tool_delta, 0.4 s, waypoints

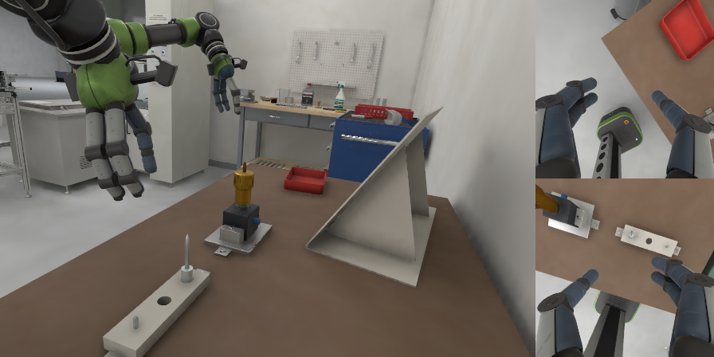R -158 133 401, 26 97 4, 4 3 -100, 73, tips 0 -46 145, 12 45 146, -12 45 146. L -105 96 986, 24 97 9, 51 -5 -86, 76, tips 0 47 146, 12 -46 147, -12 -46 147. Base. Camera 296, 3 30 95, 100 -8 0

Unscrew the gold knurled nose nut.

R559421487505511497480t500509500i500491500m500491500 L498603494489510522465t500481500i500518500m500518500
